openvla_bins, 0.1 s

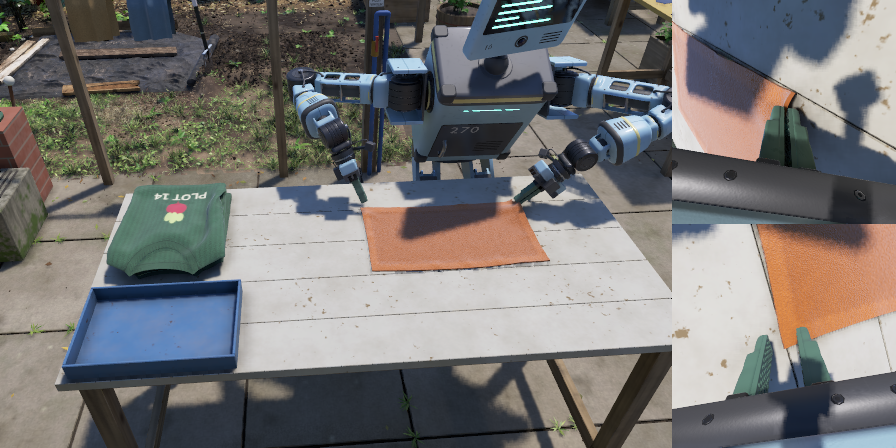R 80 -80 1636, 42 86 27, 1 30 -95, 26. L 549 -74 1647, -71 59 38, 69 53 49, 3. Base. Camera 1798, 0 -78 -63

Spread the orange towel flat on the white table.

129 126 126 129 130 129 61 128 128 128 128 128 128 1 128 128 128
